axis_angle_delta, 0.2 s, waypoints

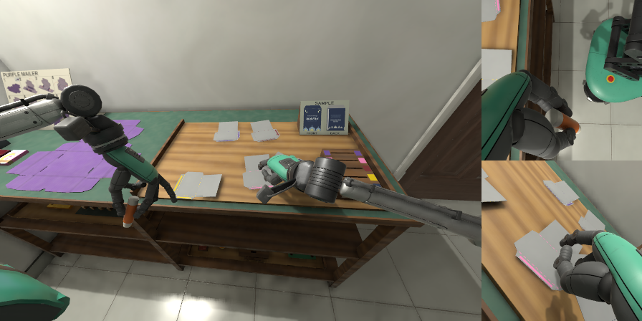R 527 66 805, 19 14 -97, 78 57 24, 0, tips 33 78 95, 29 109 122, 5 40 64, -10 38 59, -22 37 55. L 306 335 893, -59 20 -79, -48 70 53, 12, tips 15 -31 124, 21 -59 126, 4 -58 125, -16 -136 106, -15 -27 76. Base. Head 18 29. Camera 190 28 1204, 69 27 -67, 30 -95 -7

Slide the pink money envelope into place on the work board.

right position: 0.1 -0.1 -2.2; thumb: 0.0 0.0 0.0; index: 0.0 0.0 0.0; middle: 0.0 0.0 0.0; ring: 0.0 0.0 0.0; little: 0.0 0.0 0.1
left position: 0.3 0.0 0.0; rotation: 0.21 -0.66 -0.72 0.7; gripper: 0.0; thumb: 0.2 -1.3 -0.3; index: -0.1 0.8 -0.3; middle: 0.0 0.5 -0.2; ring: 0.0 0.0 0.0; little: 0.0 0.0 0.0
base: 0.0 0.0 0.0
